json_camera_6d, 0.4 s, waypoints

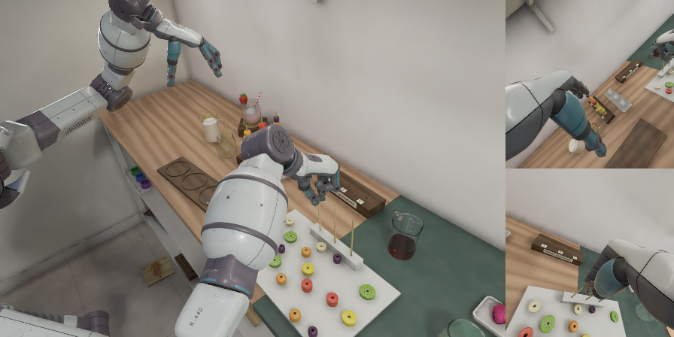R 173 73 861, 20 76 61, 93 -35 14, 0, tips 21 44 154, 25 64 155, 8 54 88. L -174 -274 990, 11 79 60, -94 28 -19, 119, tips 21 14 152, 30 -130 154, 6 -130 154. Base. Camera 756, -11 -79 -60
{"right": {"position": [0.173, 0.073, 0.861], "rotation": [-0.322, -0.540, 0.778, 0.925, -0.354, 0.137], "gripper": 0.000, "thumb": [0.021, 0.044, 0.154], "index": [0.025, 0.064, 0.155], "middle": [0.008, 0.054, 0.088]}, "left": {"position": [-0.174, -0.274, 0.990], "rotation": [0.320, 0.544, -0.776, -0.941, 0.275, -0.195], "gripper": 0.119, "thumb": [0.021, 0.014, 0.152], "index": [0.030, -0.130, 0.154], "middle": [0.006, -0.130, 0.154]}, "base": [0.000, 0.000, 0.000]}

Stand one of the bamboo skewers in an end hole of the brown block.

{"right": {"position": [0.175, 0.015, 0.844], "rotation": [-0.321, -0.540, 0.778, 0.925, -0.354, 0.137], "gripper": 0.000, "thumb": [0.021, 0.050, 0.152], "index": [0.025, 0.065, 0.154], "middle": [0.008, 0.054, 0.086]}, "left": {"position": [-0.174, -0.274, 0.990], "rotation": [0.320, 0.544, -0.776, -0.941, 0.276, -0.195], "gripper": 0.119, "thumb": [0.022, 0.014, 0.152], "index": [0.030, -0.130, 0.154], "middle": [0.006, -0.130, 0.154]}, "base": [0.000, 0.000, 0.000]}
